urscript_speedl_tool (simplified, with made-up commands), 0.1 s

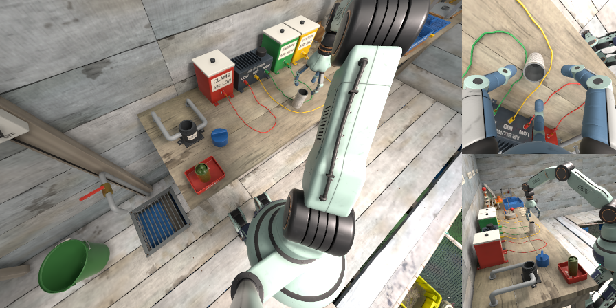R 365 499 624, 1 100 -1, -71 0 -70, 82, tips 0 -49 147, 42 24 146, -43 25 147. Base. Camera 645, 0 89 46, 100 0 0

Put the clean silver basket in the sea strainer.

speedl(in_tool([-0.006, -0.009, 0.030, 0.00, 0.00, 0.00]), a=5)
rq_move(121)
set_thumb([0.000, -0.040, 0.000])
set_index([0.030, 0.020, 0.000])
set_middle([-0.030, 0.020, 0.000])
set_base([0.000, 0.000, 0.00])
